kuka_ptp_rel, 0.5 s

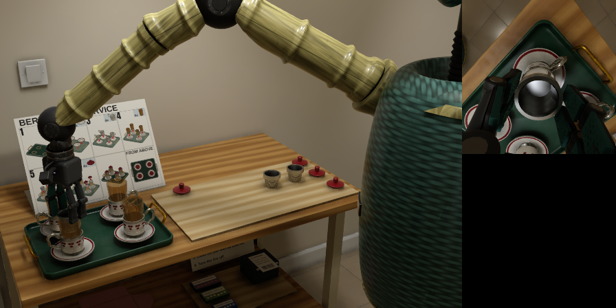R joints 123 -6 7 74 -4 -49 -59, 905 -94 142, 1 0 -100, 94 -35 1, 56. Torso joints 634. Base. Camera 269 997 809, 18 -90 -39, -98 -19 0

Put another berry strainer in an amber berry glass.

PTP_REL {A1 0.21, A2 -0.04, A3 -0.04, A4 0.36, A5 -0.05, A6 0.61, A7 0.06}
GRIP(73.7)
